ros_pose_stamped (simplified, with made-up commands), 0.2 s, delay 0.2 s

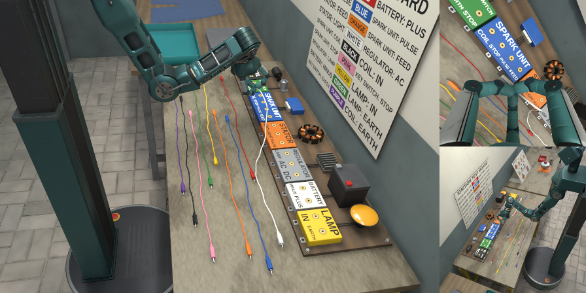R 517 102 145, 42 12 -90, 42 -91 7, 0, tips 0 -5 134, 9 5 137, -9 5 137. Base. Camera 233 -894 755, 13 75 -65, 99 -14 3
pose: {position: {x: 0.5166, y: 0.1019, z: 0.1450}, orientation: {x: -0.951, y: -0.216, z: -0.222, w: 0.012}}
gripper: {position: 0.0004}
thumb: {thumb_x: 0.0000, thumb_y: -0.0051, thumb_z: 0.1337}
index: {index_x: 0.0089, index_y: 0.0051, index_z: 0.1371}
middle: {middle_x: -0.0088, middle_y: 0.0051, middle_z: 0.1373}
base: {forward: 0.0000, left: 0.0000, turn_left: 0.000}

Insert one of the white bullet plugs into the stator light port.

pose: {position: {x: 0.5297, y: 0.0724, z: 0.1554}, orientation: {x: -0.902, y: -0.300, z: -0.298, w: -0.085}}
gripper: {position: 0.0000}
thumb: {thumb_x: 0.0000, thumb_y: 0.0034, thumb_z: 0.1275}
index: {index_x: -0.0090, index_y: -0.0048, index_z: 0.1212}
middle: {middle_x: 0.0091, middle_y: -0.0048, middle_z: 0.1212}
